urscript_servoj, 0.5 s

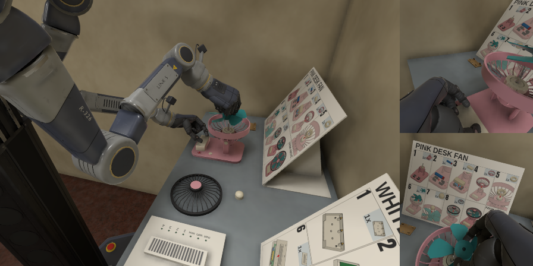R joints -51 25 2 84 -34 -81 87, 481 110 185, 23 36 -90, 84 -54 0, 17, tips 16 24 124, 15 67 125, 6 45 63, -10 43 56, -22 42 51. L joints 21 -28 -10 96 24 -14 26, 409 183 46, 52 -49 -70, -70 -71 -2, 19, tips 19 -24 124, 17 -71 125, 6 -44 73, -9 -40 64, -21 -40 58. Torso joints 684. Base. Camera 263 -472 490, 17 83 -54, 97 -22 -3
servoj([-0.8884, 0.4438, 0.0285, 1.4726, -0.6021, -1.4126, 1.5186]) # right
rq_move(210) # right
set_thumb([0.016, 0.024, 0.124]) # right
set_index([0.015, 0.067, 0.125]) # right
set_middle([0.006, 0.045, 0.063]) # right
set_ring([-0.010, 0.043, 0.056]) # right
set_little([-0.022, 0.042, 0.051]) # right
servoj([0.3586, -0.4819, -0.1675, 1.6753, 0.4190, -0.2385, 0.4595]) # left
rq_move(205) # left
set_thumb([0.019, -0.024, 0.124]) # left
set_index([0.017, -0.071, 0.125]) # left
set_middle([0.006, -0.044, 0.073]) # left
set_ring([-0.009, -0.040, 0.064]) # left
set_little([-0.021, -0.040, 0.058]) # left
set_torso([0.684])
set_base([0.000, 0.000, 0.0000])

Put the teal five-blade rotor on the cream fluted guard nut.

servoj([-0.8747, 0.4695, 0.0262, 1.4145, -0.5802, -1.3505, 1.4971]) # right
rq_move(249) # right
set_thumb([0.016, 0.032, 0.122]) # right
set_index([0.016, 0.060, 0.123]) # right
set_middle([0.006, 0.044, 0.063]) # right
servoj([0.3676, -0.4772, -0.1747, 1.6546, 0.4115, -0.2511, 0.4610]) # left
rq_move(192) # left
set_thumb([0.015, -0.020, 0.124]) # left
set_index([0.015, -0.073, 0.125]) # left
set_middle([0.006, -0.044, 0.072]) # left
set_base([0.000, 0.000, -0.0001])
